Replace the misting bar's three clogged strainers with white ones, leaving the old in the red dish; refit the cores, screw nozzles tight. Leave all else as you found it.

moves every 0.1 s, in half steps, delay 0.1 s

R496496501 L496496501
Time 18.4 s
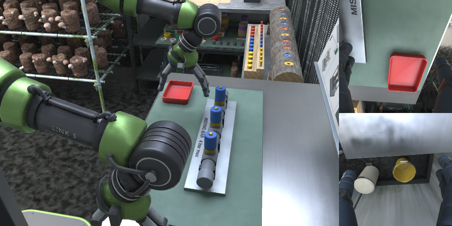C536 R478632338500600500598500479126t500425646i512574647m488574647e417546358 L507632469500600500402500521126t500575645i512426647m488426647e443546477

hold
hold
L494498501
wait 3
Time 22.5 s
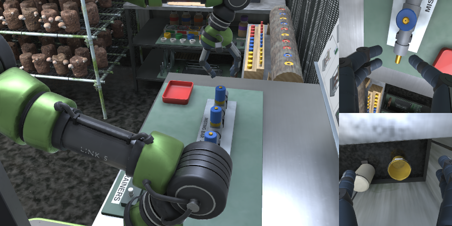C536 R491632325500600500598500479126t500425646i512574647m488574647e430545345 L537617468521598499403521512041t500530645i512471647m488471647e456545471

hold
hold
hold
L498500498500502500500
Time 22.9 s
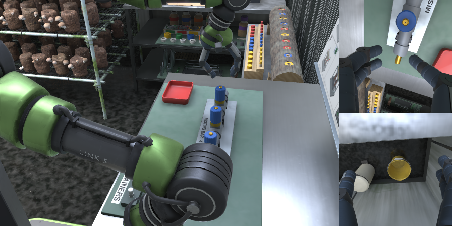C536 R491632325500600500598500479126t500425646i512574647m488574647e429546345 L536617468521598499403521512041t500530645i512471647m488471647e455547471

L499498496494514497500
R496500499 L497496495487530492500
L493492495478554486500
L491490492471578481500
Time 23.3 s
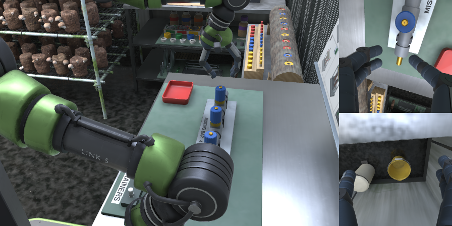C536 R491632325500600500598500479126t500425646i512574647m488574647e430546345 L537617468522597495404523518041t500530645i512471647m488471647e454548471

L492486490468600476500
L494482489466614474500
L497480485472622475500
L499480484478624476500
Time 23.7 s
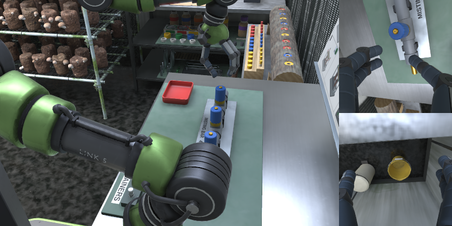C536 R491632325500600500598500479126t500425646i512574647m488574647e430546345 L536615466525592469423538552041t500530645i512471647m488471647e449554474

L499482482486626475500
L498484479490626476500
L498488479498626475500
L496492477504626476500
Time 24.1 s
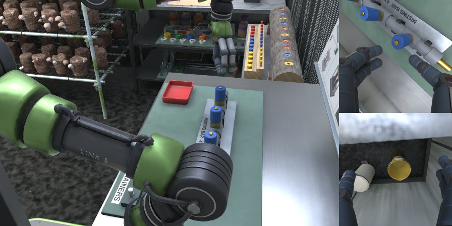C536 R491632325500600500598500479126t500425646i512574647m488574647e430546345 L536612462501584445490555583042t500530645i512471647m488471647e450553476

L496496477512626476500
L496496475518624477500
L496496475524618478500
L496496477526608480500
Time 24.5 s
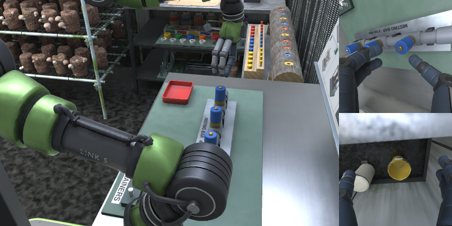C536 R491632325500600500598500479126t500425646i512574647m488574647e430546345 L535611458475588459556548568042t500530645i512471647m488471647e452550472

L495498481523586484500
L496496487519562487500
L495498493512536492500
hold
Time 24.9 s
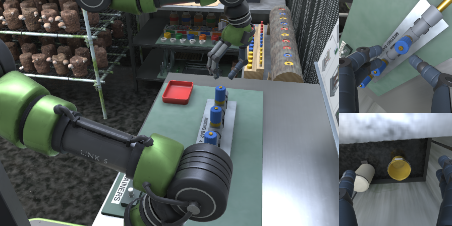C536 R491632325500600500598500479126t500425646i512574647m488574647e430546345 L535611455469594487589533532042t500530645i512471647m488471647e450552466

hold
hold
L498498502
hold
hold
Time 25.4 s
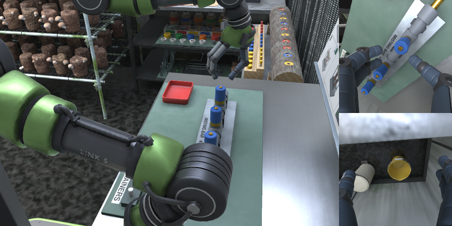C536 R491632325500600500598500479126t500425646i512574647m488574647e430546345 L535611455470595492591531527042t500530645i512471647m488471647e449553466

hold
L494496501
hold
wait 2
L496506501
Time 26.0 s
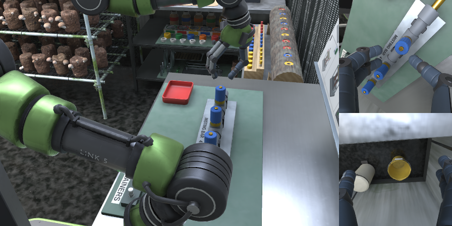C536 R491632325500600500598500479126t500425646i512574647m488574647e430546345 L535611455470595492591531527042t500530645i512471647m488471647e449553466

L496518501t500495499i500504499m500504499
L496534501t500498500i500502500m500502500
L498544502t500494499i500505499m500505499
L498552502500498500500t500501500i500500501m500500501
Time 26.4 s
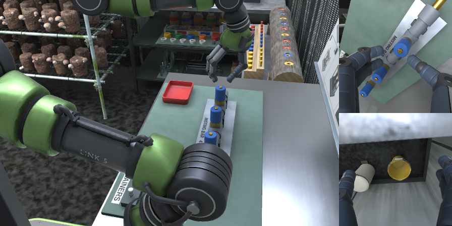C536 R491632325500600500598500479126t500425646i512574647m488574647e430546345 L535615455470595492591531527037t500527645i512474646m488474646e449553466

L498552502i500499500m500499500
L496544501t500502501
L496534501t500497501i500504500m500504500
Lt500490500i500509500m500509500
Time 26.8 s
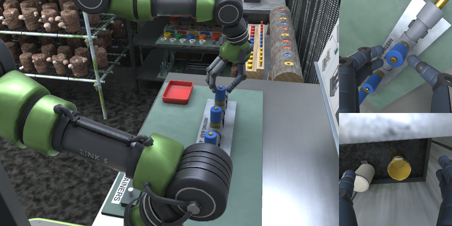C536 R491632325500600500598500479126t500425646i512574647m488574647e430546345 L535623455470595491591531527037t500528645i512473646m488473646e450552466

L498508500t500496499i500503500m500503500
Lt500487495i500510497m500510497
Lt500479491i500516494m500516494
Lt500473487i500522491m500522491
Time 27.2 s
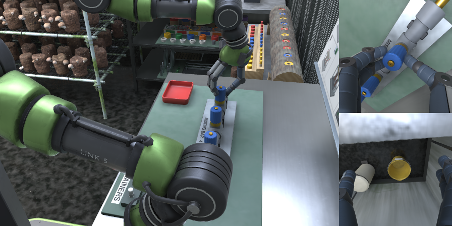C536 R491632325500600500598500479126t500425646i512574647m488574647e430546345 L535625455470595491591531528024t500521644i512480646m488480646e450552466

Lt500475488m500520492
Li500521492m500521492
Lt500476489
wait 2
L496496501500472500500
L493496503500442500500
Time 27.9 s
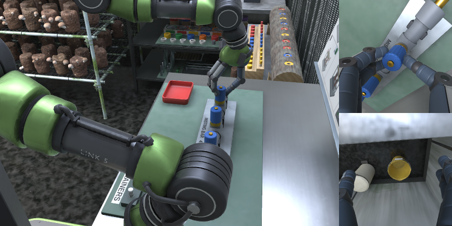C536 R491632325500600500598500479126t500425646i512574647m488574647e430546345 L535625455470595491591531527021t500519643i512481646m488481646e450552466

L491496505500402500500
L491496505500374500500
L491496505500354500500
L489496502500346500500
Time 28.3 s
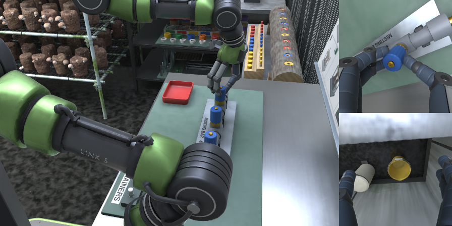C536 R491632325500600500598500479126t500425646i512574647m488574647e430546345 L534625456477595479570531565020t500519643i512482646m488481646e449553466

L490496500500344500500
L490496500500346502500
L490496498500346502500
L490496496500346502500
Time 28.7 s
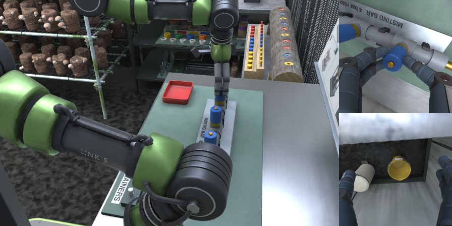C536 R491632325500600500598500479126t500425646i512574647m488574647e430546345 L534625456500595469504531595020t500519643i512482646m488481646e447555466

L493496495500346502500
L493496493500346502500
L495496493500346502500
L497496493500346500500
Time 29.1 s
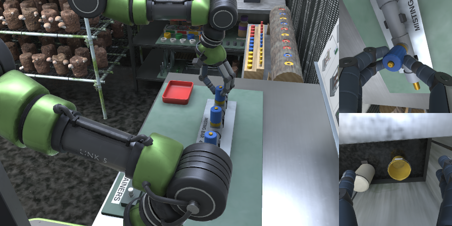C536 R491632325500600500598500479126t500425646i512574647m488574647e430546345 L533625455524595480428531562020t500519643i512482646m488481646e447555466

L499496494500346500500
L499496494498346500500
L501496494498346500500
L503496496498346500500
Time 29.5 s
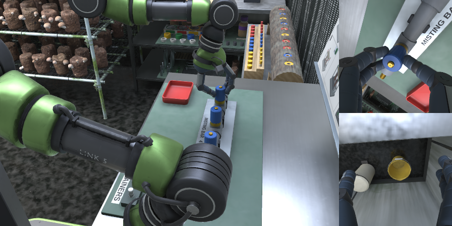C536 R491632325500600500598500479126t500425646i512574647m488574647e430546345 L533625455531595507407531483020t500519643i512482646m488481646e447555465

L503496496498346500500
L504496499498346498500
L504496499500346498500t500477490m500521490
L504496501500350498500
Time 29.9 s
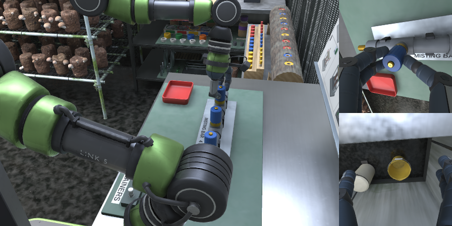C536 R491632325500600500598500479126t500425646i512574647m488574647e430546345 L534625454511595529465531412020t500519643i512482646m488481646e448554465

L502496502500368498500
L502496502498394498500t500482493i500515494m500516493
L498496502500436498500t500494498i500505498m500506498
L496496501500474498500t500501500i500499500m500499500
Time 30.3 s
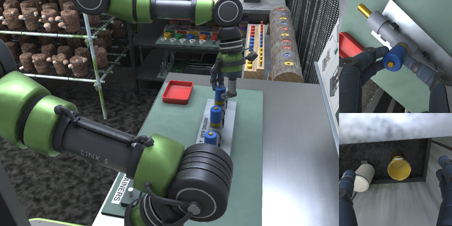C536 R491632325500600500598500479126t500425646i512574647m488574647e430546345 L534625454489595529532531411020t500519643i512482646m488481646e449553465

L494496499500518500500t500502500i500498500m500498500
L494498499500554500500t500502500i500497500m500497500
L492498499500594500500t500502500m500497500
L490498500500624500500i500498500
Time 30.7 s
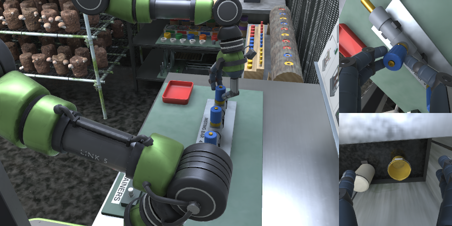C536 R491632325500600500598500479126t500425646i512574647m488574647e430546345 L534625454487595528539531413026t500522644i512479646m488479646e449553465

L488498500500642500500i500499500
L489498502500650500500
L489498502500652500500
L491498505500652500500i500498500m500498500
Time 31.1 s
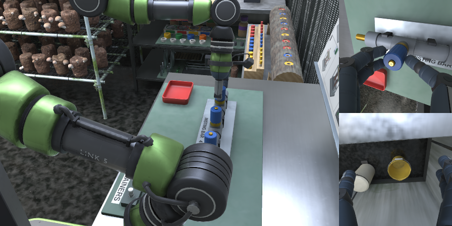C536 R491632325500600500598500479126t500425646i512574647m488574647e430546345 L533625454507595531477531408029t500524644i512477646m488477646e447554465

L493498505500652502500t500501501
L495498507500652502500t500502501i500497500
L497498508500652502500t500502501m500499500
L497498508500652502500t500502501
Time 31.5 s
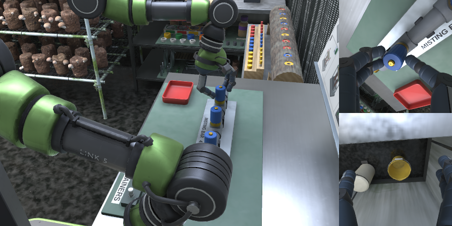C536 R491632325500600500598500479126t500425646i512574647m488574647e430546345 L533625455530595510410532470032t500525644i512476646m488475646e446555466

L497498506500652502500i500499501
L499496506500652502500
L501498504500652500500
L501498504500652500500
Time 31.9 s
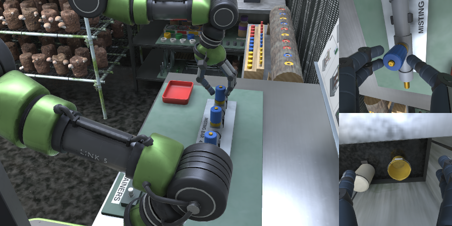C536 R491632325500600500598500479126t500425646i512574647m488574647e430546345 L533625455526595483420531552035t500527645i512474647m488475646e447555466

L502498502500654500500
L502498502500654500500m500499500
L504498501500652498500
L502498500500652498500
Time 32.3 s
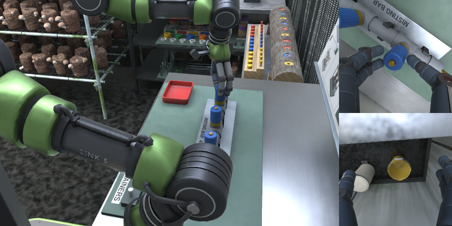C536 R491632325500600500598500479126t500425646i512574647m488574647e430546345 L534625456502595468491532594035t500527645i512474647m488475646e448554466

L503496496500652498500
L503496496500648498500t500496500i500505499m500503500
L503498496500630498500t500495500i500506499m500510500
L500498498500602498500t500495500i500506500
